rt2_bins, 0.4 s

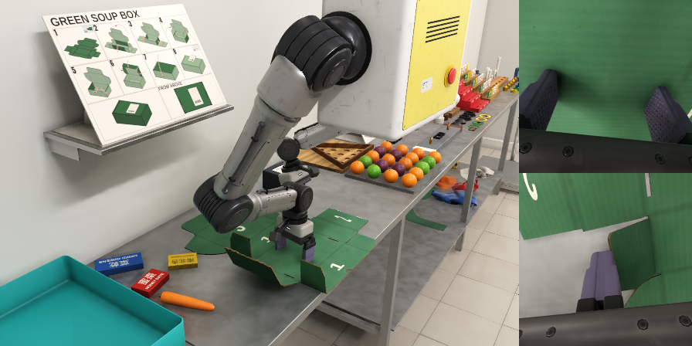R 380 -220 64, -33 -1 -94, 1 100 -1, 0. L 258 -23 15, 0 0 -100, 99 -10 0, 94. Base. Camera -441 942 763, 60 -70 -39, -76 -65 0

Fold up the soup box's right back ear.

0 127 173 137 130 117 129 255 128 128 128 128 128 128 0 128 128 128
